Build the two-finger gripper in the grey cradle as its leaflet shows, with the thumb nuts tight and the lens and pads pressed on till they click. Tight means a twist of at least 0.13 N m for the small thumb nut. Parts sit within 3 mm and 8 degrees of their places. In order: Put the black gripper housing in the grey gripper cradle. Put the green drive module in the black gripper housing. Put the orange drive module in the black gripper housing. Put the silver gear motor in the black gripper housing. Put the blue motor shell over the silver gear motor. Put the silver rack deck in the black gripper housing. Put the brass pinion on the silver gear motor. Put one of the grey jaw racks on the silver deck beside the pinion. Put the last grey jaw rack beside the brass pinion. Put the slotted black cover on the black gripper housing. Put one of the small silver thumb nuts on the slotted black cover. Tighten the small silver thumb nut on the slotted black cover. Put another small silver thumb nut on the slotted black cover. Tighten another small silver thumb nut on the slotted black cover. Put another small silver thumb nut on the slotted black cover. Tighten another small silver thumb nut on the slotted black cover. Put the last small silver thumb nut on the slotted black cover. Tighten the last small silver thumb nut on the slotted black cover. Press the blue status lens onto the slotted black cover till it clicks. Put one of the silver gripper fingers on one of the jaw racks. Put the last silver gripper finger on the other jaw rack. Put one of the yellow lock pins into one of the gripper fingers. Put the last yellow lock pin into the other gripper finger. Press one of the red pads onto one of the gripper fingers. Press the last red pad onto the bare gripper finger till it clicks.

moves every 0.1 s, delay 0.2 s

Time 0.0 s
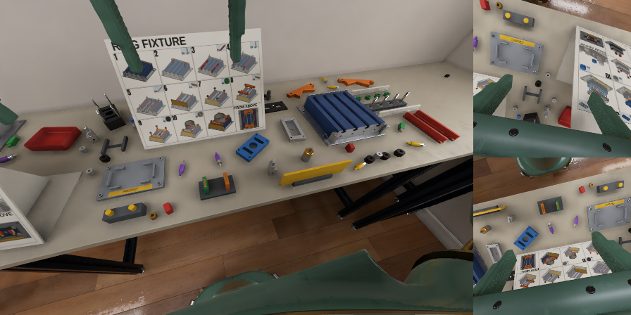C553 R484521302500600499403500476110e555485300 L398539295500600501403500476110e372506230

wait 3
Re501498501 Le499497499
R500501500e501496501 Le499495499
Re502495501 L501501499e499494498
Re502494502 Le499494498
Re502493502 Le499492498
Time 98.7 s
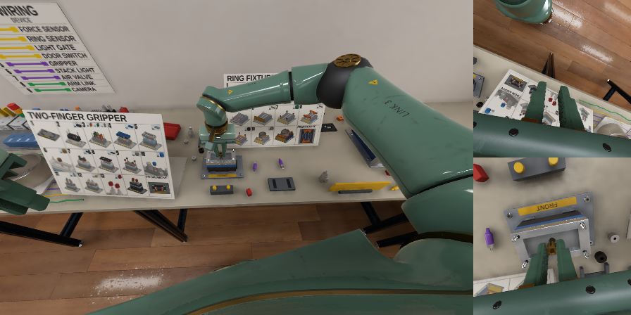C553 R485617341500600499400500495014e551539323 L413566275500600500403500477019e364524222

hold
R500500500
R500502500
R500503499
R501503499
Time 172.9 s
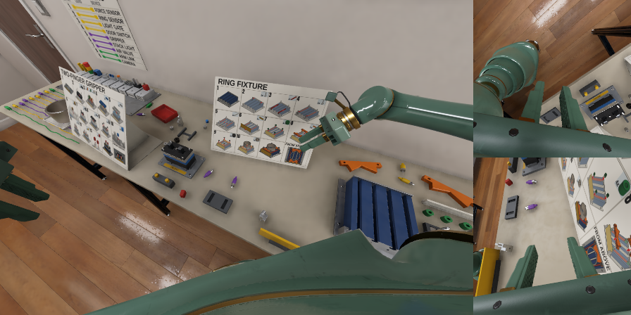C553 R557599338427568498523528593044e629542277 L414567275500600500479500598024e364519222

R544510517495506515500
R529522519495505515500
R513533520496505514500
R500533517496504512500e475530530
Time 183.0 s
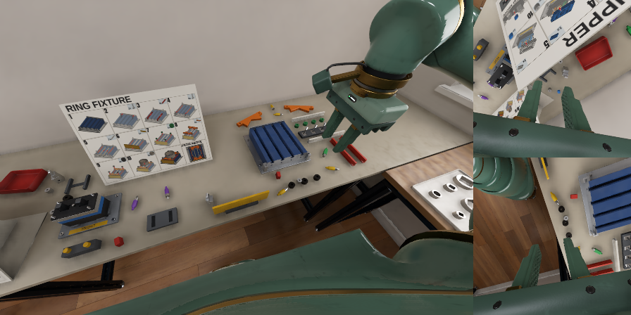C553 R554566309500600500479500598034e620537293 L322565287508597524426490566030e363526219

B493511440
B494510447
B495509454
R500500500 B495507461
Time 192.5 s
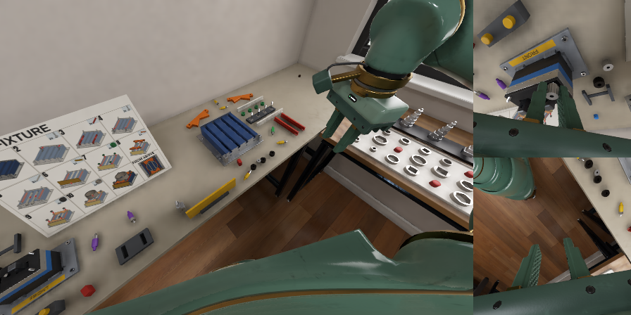C553 R554566309500600500479500598034e620536292 L357616241503591542400500508017e386535160

hold
L500500499500500500515
L500500499500500500507
hold
L500499500
hold
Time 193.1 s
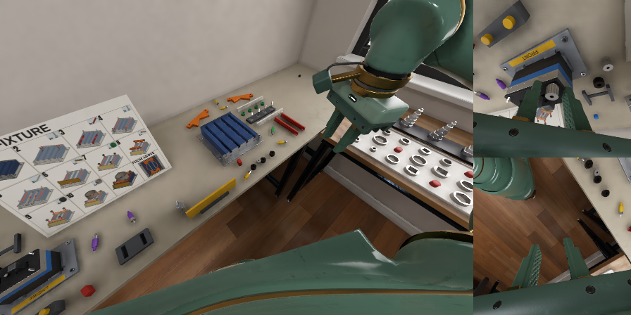C553 R554566309500600500479500598034e620536292 L357616241503591542400500508024e386535160

L500500500496495499500
L499501499492490498500
L499501500489488498500
L500500500488488498500
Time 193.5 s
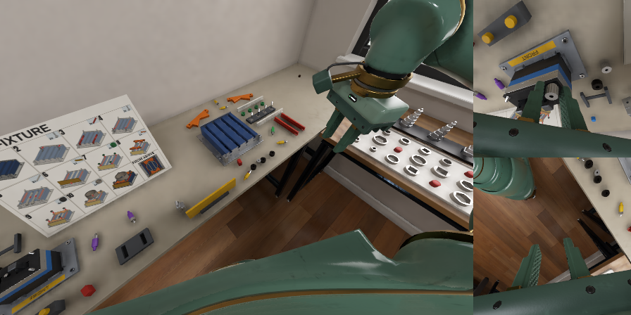C553 R554566309500600500479500598034e620536293 L357616241502592538400501503024e385534161

L500500499488488498500
L500500499489487498500
L500500499489487499500
L500500499488488499500e488500517
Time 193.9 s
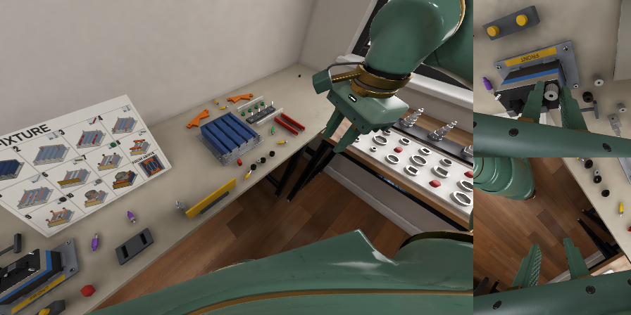C553 R554566309500600500479500598034e620536292 L357616240500598522401503484024e380529167

L501500499488488498500
L501499499489488498500
L501499500493492499500
L500500500
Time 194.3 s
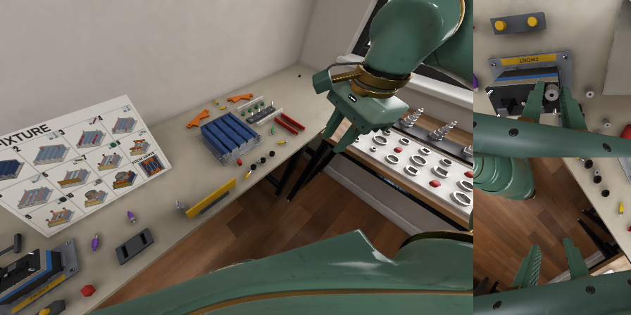C553 R554566309500600500479500598034e620536292 L357616240499600504406501465024e375528174

hold
hold
hold
hold
L500499500500518499489
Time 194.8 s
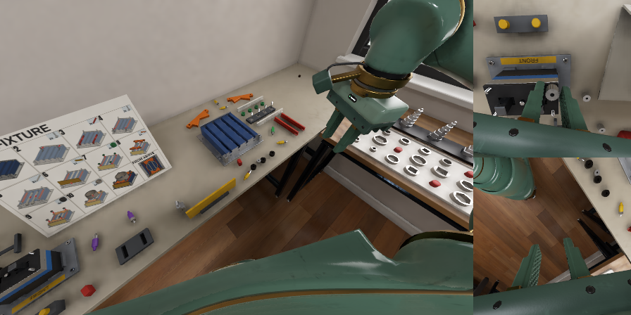C553 R554566309500600500479500598034e620536292 L357616240500600500408500460024e373528177

L500499500500536499500
L500500500500543500500e500505499
L500500500500544500500
L500499500500543500495
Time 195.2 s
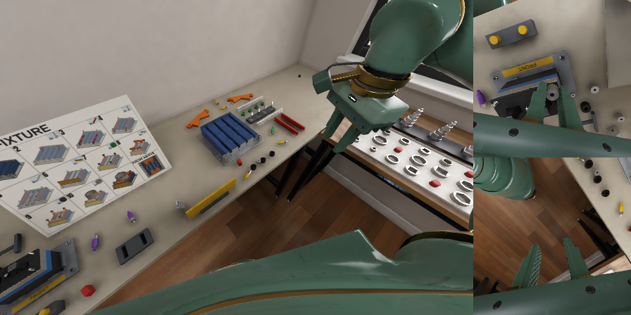C553 R554566309500600500479500598034e620536292 L357616240501600500400500494017e373528178

L499499500501543500500e501504498
L499499500501544500500
L499499499500537500514
L499499500500502500506e500500500
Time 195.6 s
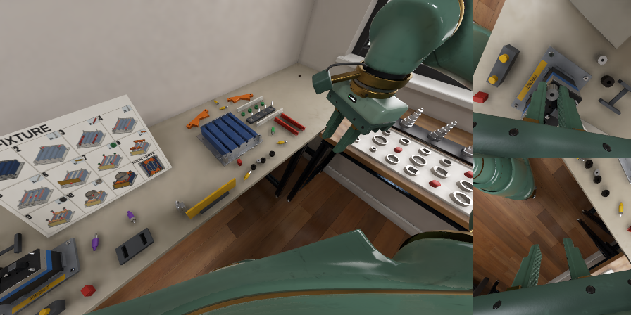C553 R554566309500600500479500598034e620537292 L357616240500600500418500557017e373530177

L500500500500464500500
L500500500500448501500e500498501
L501500499500445501500
L500500499500445500500
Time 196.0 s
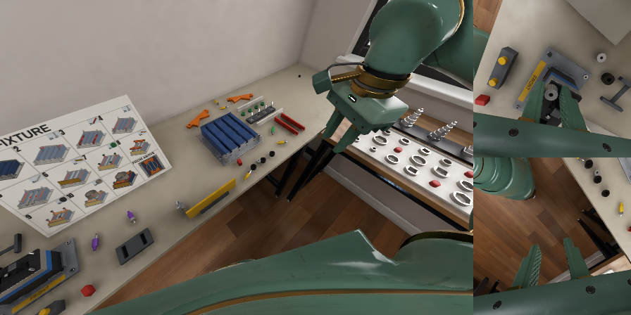C553 R554566309500600500479500598034e620536292 L357616240500600500411500545023e373530177

L500499500500445500500e499497502
L500499500499445500500
L500500500500452500490
L501500500500491500500e500501500
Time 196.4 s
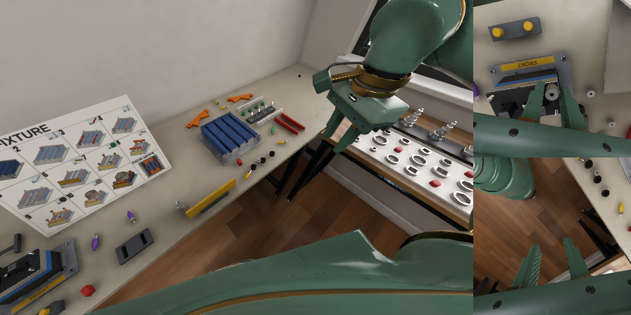C553 R554566309500600500479500598034e620537292 L357616240500600500407500464023e373528177

L500500500500533500500
L500500500500552499500
L500500500500555499495e500505499
L500500500501555500500
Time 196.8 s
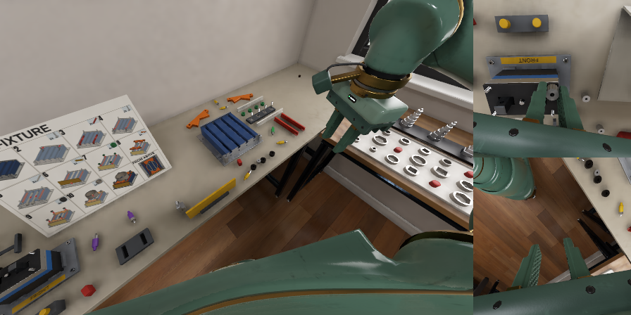C553 R554566309500600500479500598034e620537292 L357616240500600500405500469017e373528178

L500500500501555500500e502505495
L500500500500555500500
L499500500500548500514
L499500500500509500506
